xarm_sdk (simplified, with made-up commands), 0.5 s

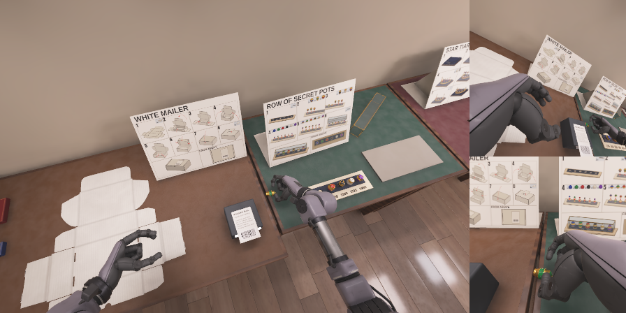R 479 -267 34, 15 56 -82, 97 -26 0, 13, tips 16 27 108, 23 67 108, 5 43 74, -11 40 65, -27 38 59. L 369 171 236, 8 -90 -43, -95 -20 23, 48, tips 15 -15 124, 23 -78 125, 5 -78 125, -11 -40 66, -27 -38 59. Base. Head -17 60. Camera 223 -20 877, 47 -15 -87, -30 -96 0
right.set_servo_cartesian([478.7, -266.9, 33.8, -179.8, -35.0, 74.9])
right.set_gripper_position(118)
right.move_thumb(15.7, 26.7, 107.7)
right.move_index(22.7, 66.7, 108.4)
right.move_middle(5.0, 43.3, 73.6)
right.move_ring(-11.3, 39.8, 64.9)
right.move_little(-27.0, 37.5, 59.0)
left.set_servo_cartesian([368.5, 171.2, 236.0, 151.8, -60.8, -53.3])
left.set_gripper_position(426)
left.move_thumb(15.0, -15.0, 123.9)
left.move_index(23.3, -77.9, 124.8)
left.move_middle(5.0, -78.2, 125.0)
left.move_ring(-11.3, -40.3, 65.7)
left.move_little(-27.1, -37.9, 59.1)
base.move(0.0, 0.0, 0.0)
head.move(-17.2, 60.2)

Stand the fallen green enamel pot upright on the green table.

right.set_servo_cartesian([479.7, -264.9, 26.0, -179.9, -34.9, 75.1])
right.set_gripper_position(165)
right.move_thumb(15.6, 22.7, 108.6)
right.move_index(23.0, 70.1, 109.7)
right.move_middle(5.0, 43.3, 74.6)
right.move_ring(-11.4, 39.5, 65.7)
right.move_little(-27.2, 37.2, 60.0)
left.set_servo_cartesian([368.7, 171.2, 236.1, 151.8, -60.8, -53.3])
left.set_gripper_position(423)
left.move_thumb(15.1, -14.8, 123.9)
left.move_index(23.5, -77.9, 124.8)
left.move_middle(5.0, -78.0, 125.0)
left.move_ring(-11.6, -40.7, 65.5)
left.move_little(-27.1, -37.9, 59.2)
base.move(0.0, -0.2, 0.0)
